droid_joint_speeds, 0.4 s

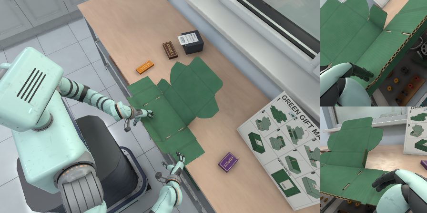R joints -11 46 -7 119 87 -43 32, 364 -226 42, 0 77 -64, 100 0 0, 68, tips 12 -1 104, 17 80 105, 4 80 105. L joints 23 18 -53 121 31 -116 95, 359 26 18, 0 0 -100, -100 9 0, 81, tips 13 13 102, 18 -90 104, 3 -92 104. Torso joints 248. Base. Camera 219 -424 1021, 23 42 -88, 84 -54 -4

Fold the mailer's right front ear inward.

[0.07, -0.10, -0.10, -0.03, -0.18, 0.00, 0.09, 0.16, 0.000, 0.000, 0.000, 0.000, 0.000, 0.000, 0.000, 0.000, 0.000, 0.09, 0.28, -0.07, 0.04, 0.06, 0.39, -0.25, 0.00, 0.000, 0.000, 0.000, 0.000, 0.000, 0.000, 0.000, 0.000, 0.000, 0.000, 0.000, 0.000, 0.000]
